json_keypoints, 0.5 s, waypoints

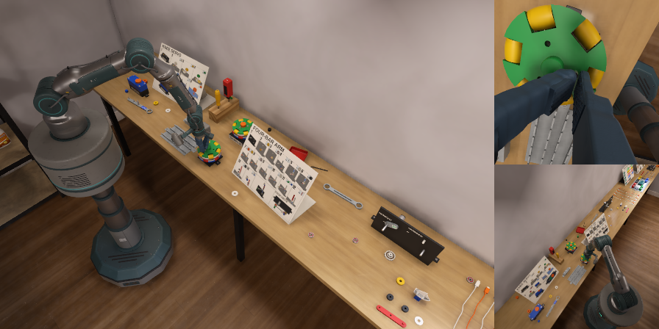R 64 -567 906, 3 -4 -100, -61 79 -5, 3. Base. Camera -1184 -635 2235, 64 -8 -77, -15 -99 -1
{"arm": {"points": [60.4, -562.2, 1026.1, 70.9, -576.6, 906.9, 56.6, -558.1, 905.7]}, "base": [0.0, 0.0, 0.000]}

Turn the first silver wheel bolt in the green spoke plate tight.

{"arm": {"points": [55.2, -578.5, 1025.3, 66.6, -593.8, 906.1, 50.4, -572.7, 904.8]}, "base": [0.2, 0.3, -0.001]}
